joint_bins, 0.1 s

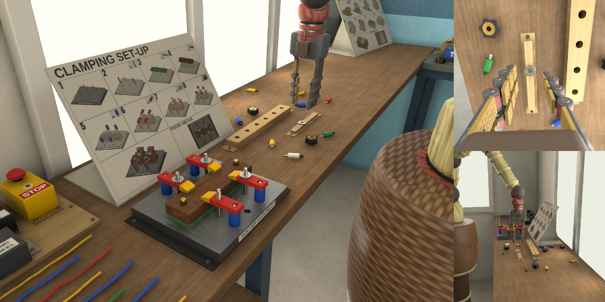R joints 27 11 37 97 1 36 -124, 491 -230 93, 0 1 -100, 100 10 1, 38. Torso joints 263. Base. Camera 7 630 460, 59 -65 -49, -75 -67 -1

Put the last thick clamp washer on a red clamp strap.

129 130 129 127 128 126 127 73 128 128 128 128
